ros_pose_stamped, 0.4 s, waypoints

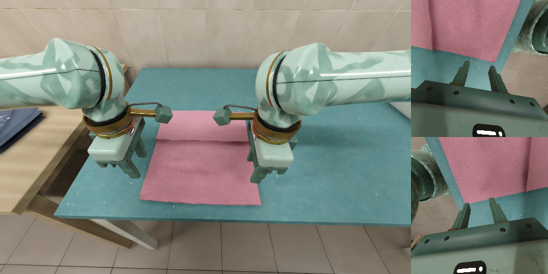R 419 -109 85, 1 1 -100, 100 -4 1, 44. L 430 153 86, 1 -1 -100, -100 4 -1, 44. Base. Head 0 49. Camera 232 0 400, 66 0 -75, 0 -100 0
right_pose: {position: {x: 0.4186, y: -0.1092, z: 0.0851}, orientation: {x: -0.722, y: -0.692, z: -0.006, w: 0.000}}
right_gripper: {position: 0.0436}
left_pose: {position: {x: 0.4296, y: 0.1535, z: 0.0862}, orientation: {x: 0.693, y: -0.721, z: 0.004, w: 0.000}}
left_gripper: {position: 0.0438}
base: {forward: 0.0000, left: 0.0000, turn_left: 0.000}
head: {pan: -0.001, tilt: 0.851}

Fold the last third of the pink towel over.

right_pose: {position: {x: 0.4206, y: -0.1090, z: 0.0842}, orientation: {x: -0.722, y: -0.692, z: -0.005, w: 0.001}}
left_pose: {position: {x: 0.4316, y: 0.1536, z: 0.0851}, orientation: {x: 0.693, y: -0.721, z: 0.003, w: 0.001}}
base: {forward: -0.0091, left: 0.0006, turn_left: 0.000}
head: {pan: -0.002, tilt: 0.851}
